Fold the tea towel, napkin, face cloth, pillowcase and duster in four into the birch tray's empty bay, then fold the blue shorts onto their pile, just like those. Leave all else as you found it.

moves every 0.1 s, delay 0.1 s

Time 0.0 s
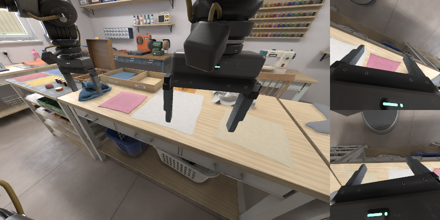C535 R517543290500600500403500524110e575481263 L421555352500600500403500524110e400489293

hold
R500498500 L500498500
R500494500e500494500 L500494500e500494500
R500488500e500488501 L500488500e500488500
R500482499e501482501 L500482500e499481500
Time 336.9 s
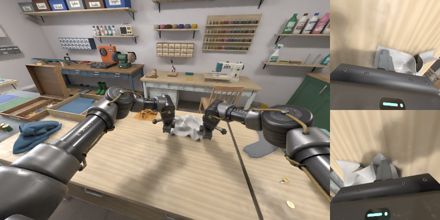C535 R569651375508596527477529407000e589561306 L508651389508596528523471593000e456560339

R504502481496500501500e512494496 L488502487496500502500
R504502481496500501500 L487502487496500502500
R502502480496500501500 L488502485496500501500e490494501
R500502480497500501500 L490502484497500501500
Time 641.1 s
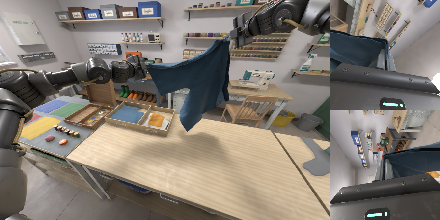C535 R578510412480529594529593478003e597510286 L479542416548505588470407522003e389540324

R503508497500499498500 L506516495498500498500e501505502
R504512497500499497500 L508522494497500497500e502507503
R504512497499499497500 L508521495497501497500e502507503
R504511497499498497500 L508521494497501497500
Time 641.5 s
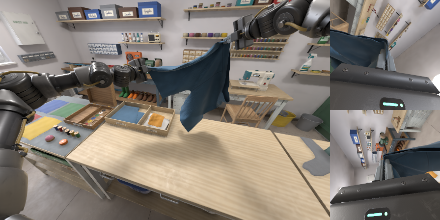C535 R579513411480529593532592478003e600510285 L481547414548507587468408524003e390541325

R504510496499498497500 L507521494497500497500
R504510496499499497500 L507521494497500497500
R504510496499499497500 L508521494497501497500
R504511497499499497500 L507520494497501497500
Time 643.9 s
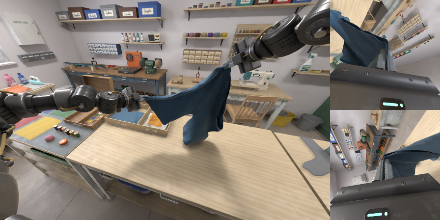C535 R571537378482553583536582455003e616503268 L477580383563532571469426560003e372551313

R496515484495502501500 L494514489494504501500
R495515484495502502500 L495514489494504501500
R495514483495502502500 L495513488494504501500
R495514483495502502500 L494513487494504501500
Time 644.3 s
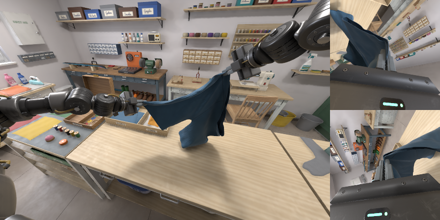C535 R569542373483558580533580449003e617503267 L475585379566537565473431567003e370552311

R495513483495502501500 L494513487494504501500
R495514484495502501500 L494513488494504501500
R494514484495502501500 L494513489494504501500
R495515484495502501500 L494513489494504501500
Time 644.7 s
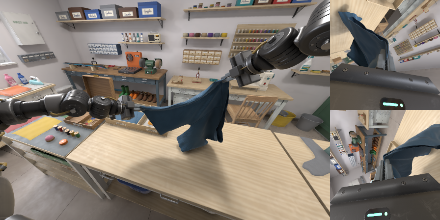C535 R567548367483562576530577443003e618503266 L473590374569543559477436573003e367553309

R495514484495502502500 L495513488494504501500
R496514484495502502500e500498498 L495514487494504501500
R495515483495502502500e499497498 L494514487494504501500
R495514483495502501500 L494513488494504500500
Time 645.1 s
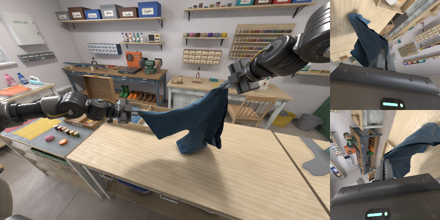C535 R565554360484567572526574438003e618503265 L470596370571548551482442579003e365555306

R495513485495502501500 L494512489495504500500
R496508490
L499503497498501501500
hold
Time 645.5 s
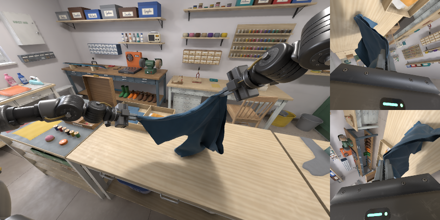C535 R562559355484571569524570433003e618503265 L468601366573552545486447584003e364556304

hold
R501499500500501500500
hold
hold
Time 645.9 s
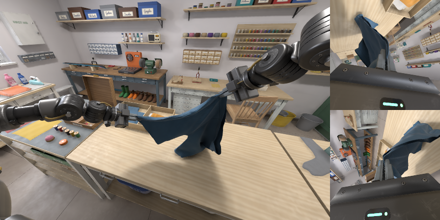C535 R562559355484571569523570433003e618503265 L468601366573553544487448584003e363556304

hold
hold
R501499498 L500499498
hold
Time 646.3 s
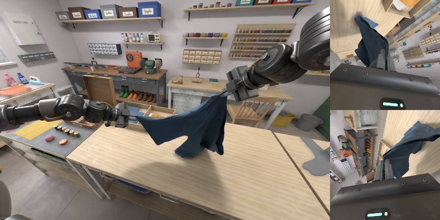C535 R563559355485571569523570432003e618503265 L469601366573553544487448584003e364556304

hold
L500499500
hold
hold
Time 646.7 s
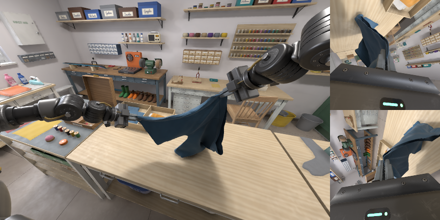C535 R563559354485571569523570433003e618503265 L468601365573553544487448584003e364556304

hold
hold
hold
hold
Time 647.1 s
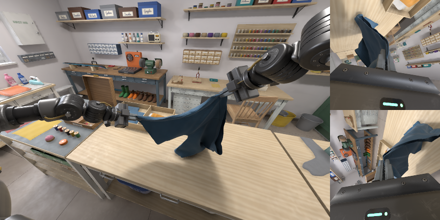C535 R563559354485571569523570433003e618503265 L468601366573553544487448584003e364556304

hold
hold
hold
hold
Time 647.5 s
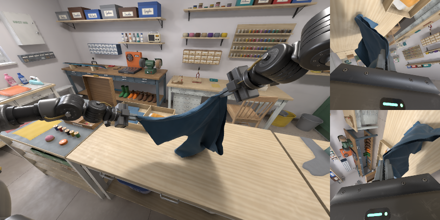C535 R563559354485571569523570433003e618503265 L469601366573553544487448584003e364556304

hold
hold
hold
hold
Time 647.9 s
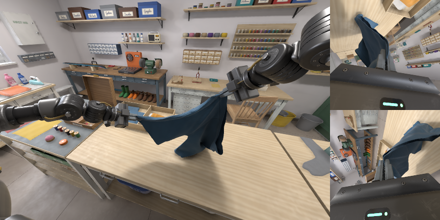C535 R563559354485571569523570433003e618503265 L468601366573553544487448584003e364556304

hold
hold
hold
hold
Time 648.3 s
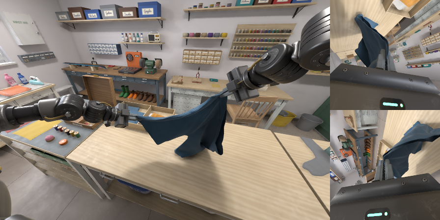C535 R563559354485571569523570433003e618503265 L468601366573553544487448584003e364556304

hold
hold
hold
hold
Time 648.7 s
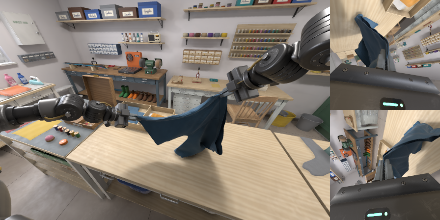C535 R563559354485571569523570433003e618503265 L468601366573553544487448584003e364556304

hold
hold
hold
hold
hold
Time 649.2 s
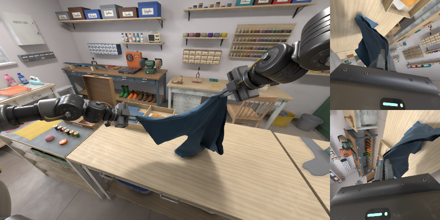C535 R563559354485571569523570433003e618503265 L468601366573553544487448584003e364556304

hold
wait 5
R507503497499500503500 L505497499500501502500
R514508495498500506500 L511495498499502504500e510489511
R520511494497500508500 L515493498498502505500e513486514
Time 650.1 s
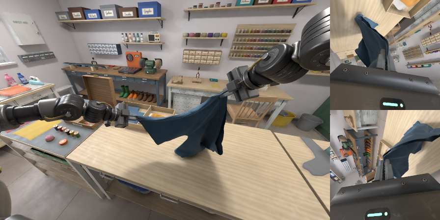C535 R563559354484571568522570432003e619503265 L469600365573553544487448584003e364555305

R522512493497500508500 L517494499498502506500e515483515
R521511493497500508500 L515494499498502506500
R518510494497500507500 L513494499498502505500
R517509494496501507500 L512494498498502505500
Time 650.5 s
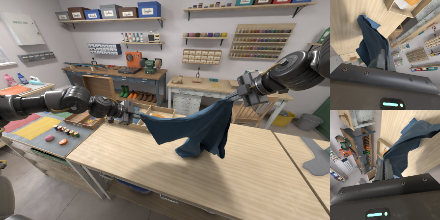C535 R571564352476572566515570430003e628510260 L474598365570559541494449586003e369549311

R517510494496501507500 L513494498498502505500
R518511494497500507500 L514493499499502505500
R520511494497500507500 L515493499498502505500
R520510494497500508500 L515493498498502506500
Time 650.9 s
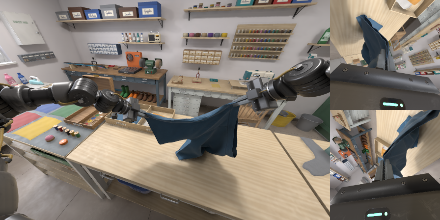C535 R579569349469572562507567426003e638519255 L481595364566565537500451587003e378543317

R519510494497501508500e515514487 L514494498498502506500
R518510494497501507500 L513494499499502505500
R518510493497500507500 L513494499499502505500
R518511492497500507500 L515495498498502505500
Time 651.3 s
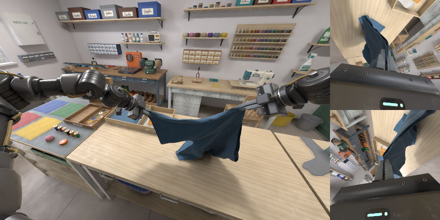C535 R586574347462571559500564423003e644525250 L486593364562571534506453588003e386537321

R519511491497501508500 L518495497498502505500
R520512491497501508500 L521495497498502505500
R520512490497501508500 L520495497498502506500
R519512490497501507500 L520496497498502506500
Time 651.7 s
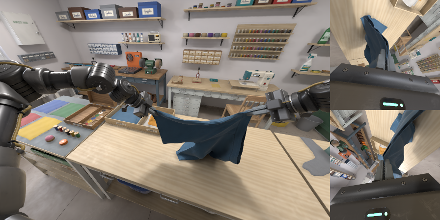C535 R593578344455569557493561421003e648531245 L493592363558575531511455589003e393533324

R519512490497501507500 L519496497498502505500e527485507
R519512491497501507500 L519496497498502505500e528485506
R519512491497501508500 L518495497498502505500e527486505
R519512490497501508500 L519495497498502505500e527487505
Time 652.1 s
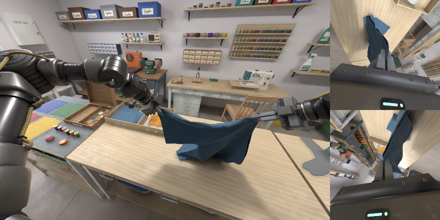C535 R601583340449566555486557419003e652537240 L501590362553580527516459590003e404527327

R519512490497500508500 L519495497499502505500e527488504
R519512490497500507500 L520496497499502505500e529488503
R519512490497501507500 L520496497498502505500
R519512491497501507500 L519496497498502505500
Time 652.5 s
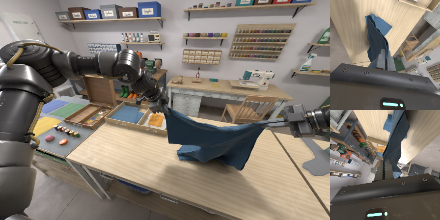C535 R608588336443563553480552417003e655543235 L508588361548584524522462590003e415522329

R518512491497501507500 L518496497498502505500
R512507494498500505500 L512497498
R505503497
hold
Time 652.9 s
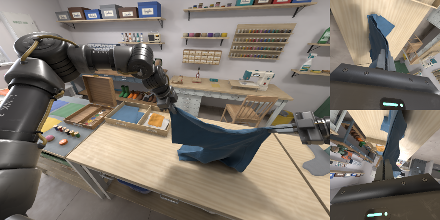C535 R615592333438559551475547415003e656547231 L515587360543588521526466590003e425519329

L497499500500501500500
hold
hold
hold
